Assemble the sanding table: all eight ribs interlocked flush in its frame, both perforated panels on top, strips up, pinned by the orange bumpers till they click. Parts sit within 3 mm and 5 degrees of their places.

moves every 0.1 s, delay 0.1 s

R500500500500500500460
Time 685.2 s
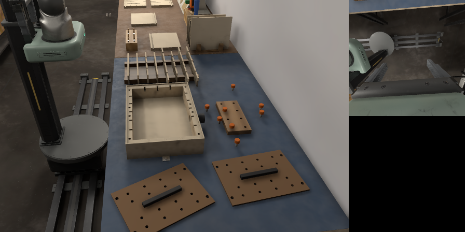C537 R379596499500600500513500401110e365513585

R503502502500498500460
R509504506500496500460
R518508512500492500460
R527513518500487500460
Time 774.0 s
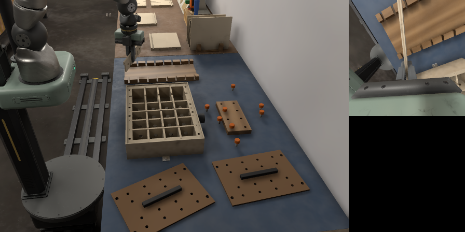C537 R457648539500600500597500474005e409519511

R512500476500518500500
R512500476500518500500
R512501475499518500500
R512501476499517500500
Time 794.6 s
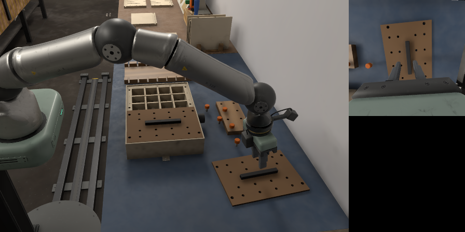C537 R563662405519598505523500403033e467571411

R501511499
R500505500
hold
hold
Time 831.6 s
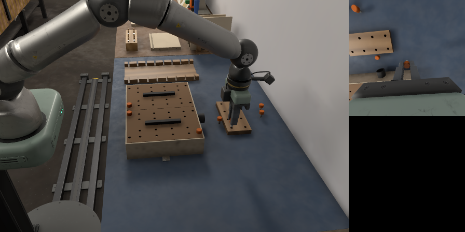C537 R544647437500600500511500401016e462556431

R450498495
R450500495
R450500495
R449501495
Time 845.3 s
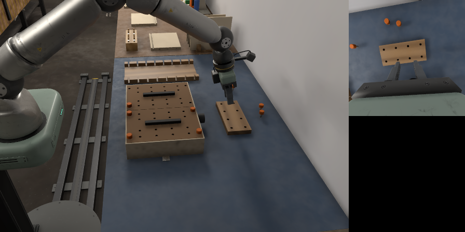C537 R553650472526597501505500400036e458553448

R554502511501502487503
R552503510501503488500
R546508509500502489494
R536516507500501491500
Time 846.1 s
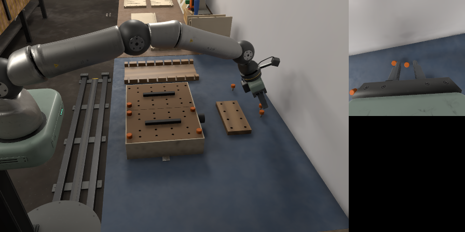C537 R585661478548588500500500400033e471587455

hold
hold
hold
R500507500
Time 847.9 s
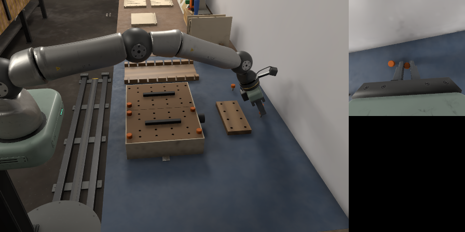C537 R585668478548588500500500400016e472593456

R500472500
R498464500
R492460500
R483463500
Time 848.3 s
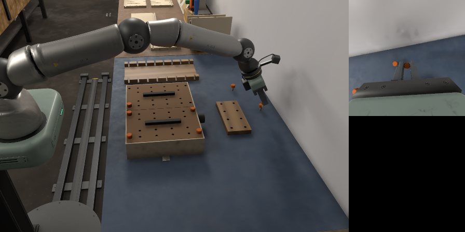C537 R584655478549587500500500400016e471586456

R471474500
R459486499
R452494499
R449499499
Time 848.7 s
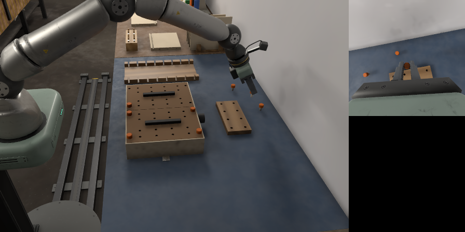C537 R570645478549587500500500400016e462562456

R448501499
R448501499
R448501499
R448502500
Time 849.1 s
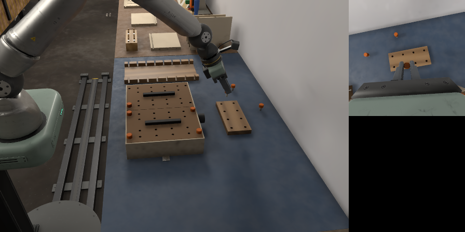C537 R547645478549587500500500400016e448544458

R448502499
R450502499
R458506500
R468509500
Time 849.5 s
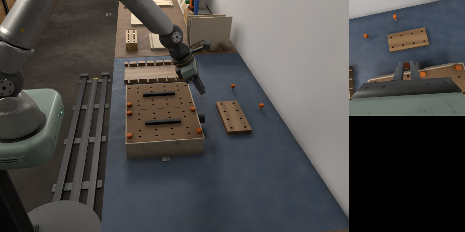C537 R524646477549587500500500400016e433533461

R481510500
R492508500
hold
hold
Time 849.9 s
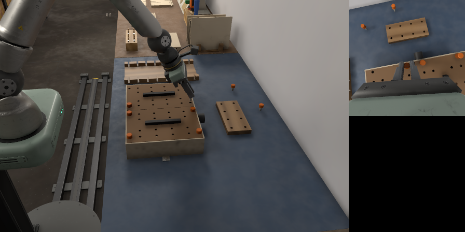C537 R517650478548588500500500400016e429531465

hold
R500501500
R500503500
R500505501
R500506501
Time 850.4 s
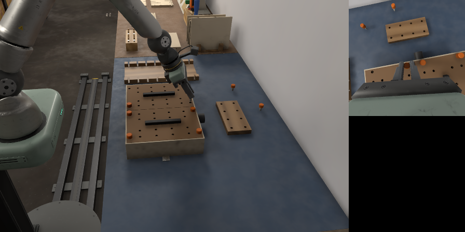C537 R517650478548587500500500400016e429532465

R500506500
R500506499
R500506500
R500505500
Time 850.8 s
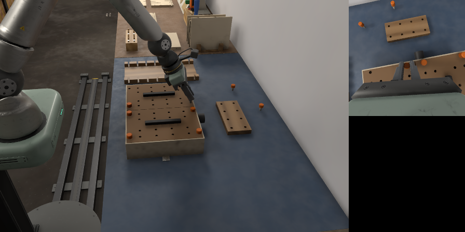C537 R517653478548588500500500400016e430533466

R500505500
R500506500
R500506500
R500505500
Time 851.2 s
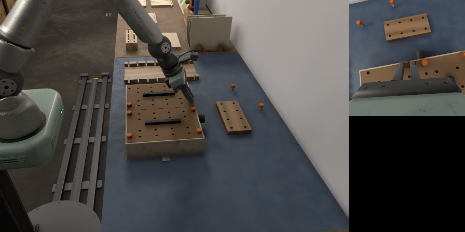C537 R517655478548588500500500400016e432535467

R500503500
R500503501
R500502501
R500501501
R500500501
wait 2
R500500501500500500516
hold
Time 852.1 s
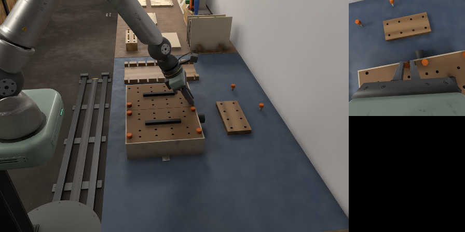C537 R517656477548587500500500400016e432535468

hold
hold
R501497500
R503491500
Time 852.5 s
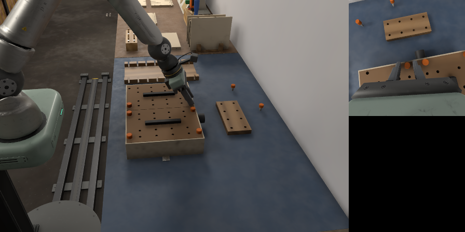C537 R517656478548587500500500400032e432535468

R510486501
R521485503500500499500
R532488505500500498505
R542494507500500498500
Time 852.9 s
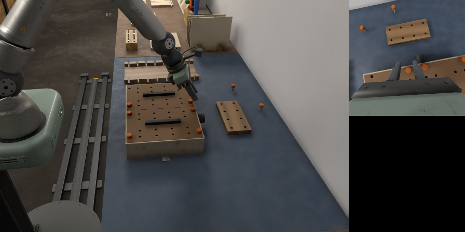C537 R522651478549587500500500400032e432534465

R548499507500500498496
R549501508500500497500
R548501508500500497500
R549501508500500497507
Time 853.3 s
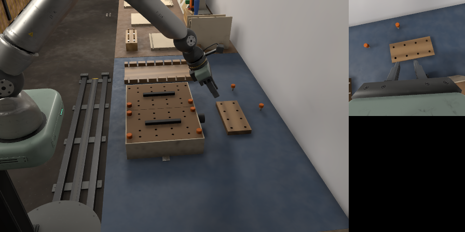C537 R542650481552585500500500400037e443543465

R549501507500500497500
R549501508500500497500
R548501508501500497500e528538494
R548502508501500497500
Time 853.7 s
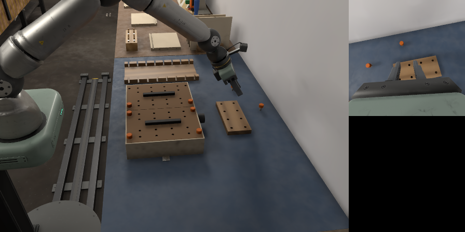C537 R564650485555584499499500400034e455557464

R544505506500499497500
R537512507500499497500
R526518505
R514524503
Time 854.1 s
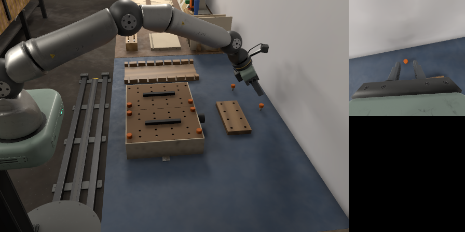C537 R583653488558582500500500400034e467578462

R506522501
R502516501500500499500
R500509500
R500504501
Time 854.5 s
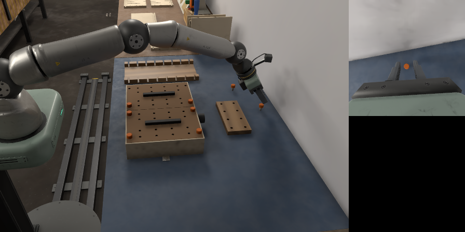C537 R587662488558581500500500400034e470589462

hold
R500500500
hold
hold
R501506501
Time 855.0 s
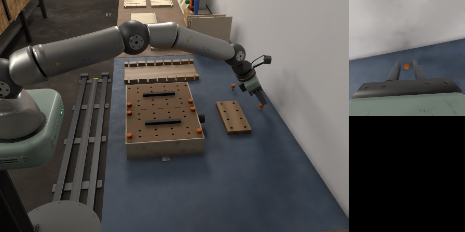C537 R587663488559581500500500400034e470590463

R501512501
R500514501
R500511501
hold
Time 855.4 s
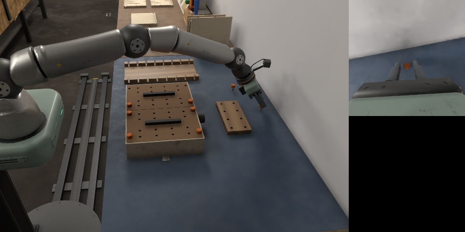C537 R587667489559581500500500400034e470593463

R500502500
hold
R500501500500500500466
hold
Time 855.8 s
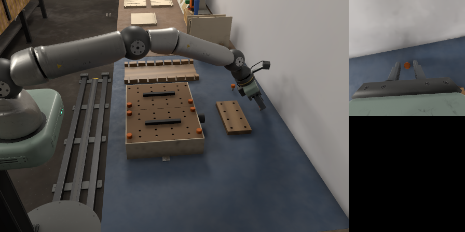C537 R587668489559581500500500400034e470594463

hold
hold
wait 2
R500493500
R500485500
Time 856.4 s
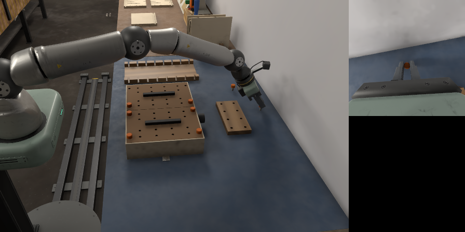C537 R587668489559581500500500400016e470594463

R500473500
R499464500
R494460501
R486463503
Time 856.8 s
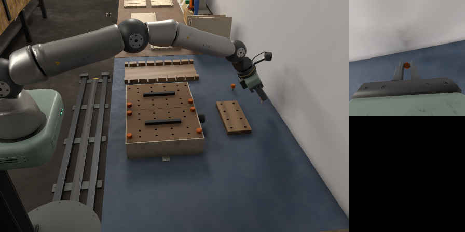C537 R587657489559581500500500400016e469587463

R474473507500501500500
R463484509500502500500
R456493511
R453499511500502501500
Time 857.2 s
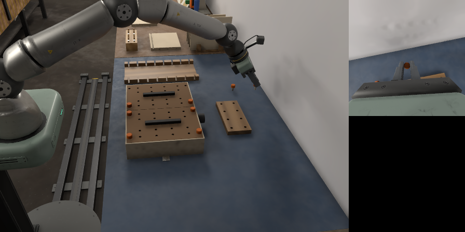C537 R576645492559581500499500400016e460567466

R451501512
R451501512499502500500
R452500512
R452501512500502501500
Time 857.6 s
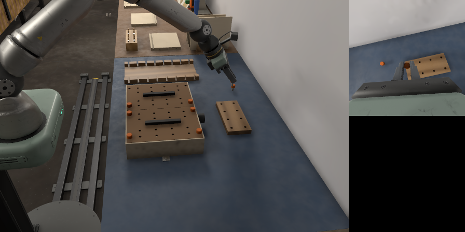C537 R555645497559581498496500400016e446552474

R452501511500502501500
R452500512
R452501513499502500500
R454502512
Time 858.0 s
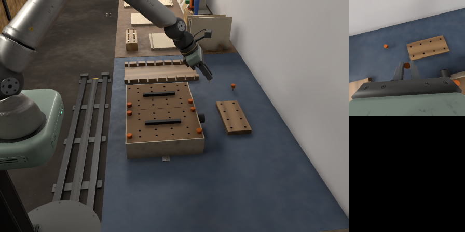C537 R533645502559581497494501400016e430543482

R461506510
R471509507500501500500
R483510504
R492508502
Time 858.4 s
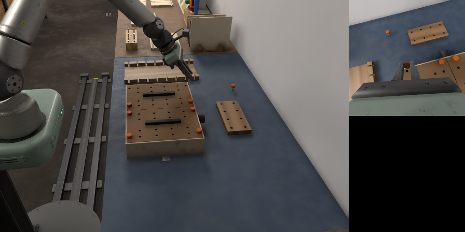C537 R516647507559581496492500400016e416541490

R498504501
hold
hold
hold
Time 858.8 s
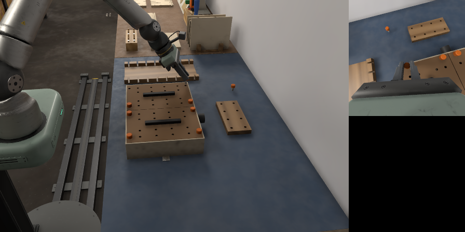C537 R514649507559581495492500400016e415541492

R500502500
R500504501
R500505501
R500505501
R500506500
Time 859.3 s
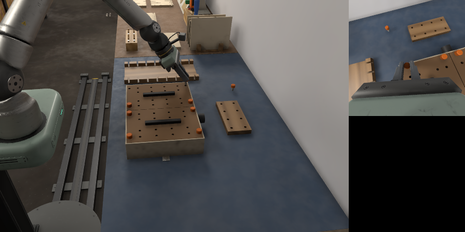C537 R514651507559581495492500400016e415542492

R500506500
R500505500
R500505500
R500506500
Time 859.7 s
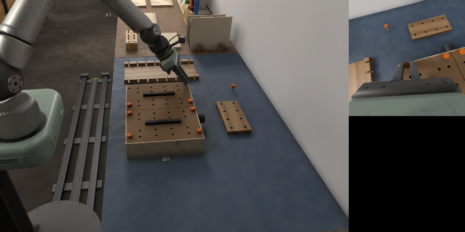C537 R514653508559581495492500400016e415544494

R500507500
R500508500
R500505500
R500504501
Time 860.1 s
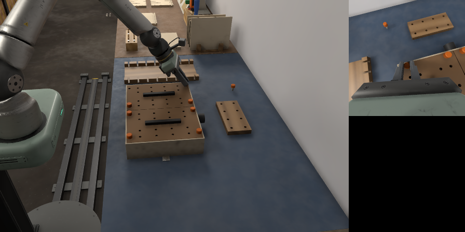C537 R514656507559581495492500400016e416546495

hold
hold
R500502501500500501500
R500501501
hold
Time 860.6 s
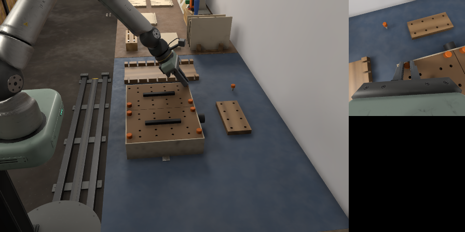C537 R514656507559581495492500400016e416546495

hold
R500501501500500500516
hold
hold
hold
